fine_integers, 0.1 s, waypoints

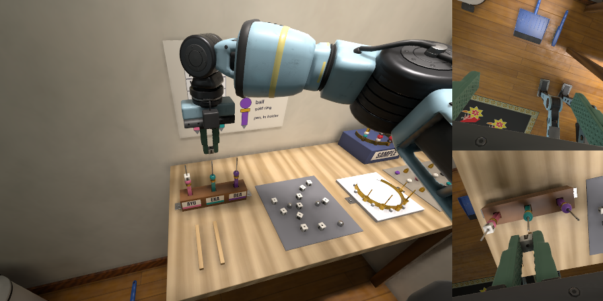R 589 -105 202, -1 0 -100, -8 -100 0, 14. L 489 381 245, 0 0 -100, 0 -100 0, 110. Base. Head -18 36. Camera 222 -27 465, 77 -25 -59, -31 -95 0
58873,-10487,20238,31375,-1319,-156,1431,48888,38133,24532,-31416,-9,-22,11000,0,0,0,-3146,6295

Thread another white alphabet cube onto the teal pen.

58817,-10481,19891,31373,-1321,-161,31,48889,38131,24537,-31416,-10,-23,11000,1,26,-5,-3099,6304
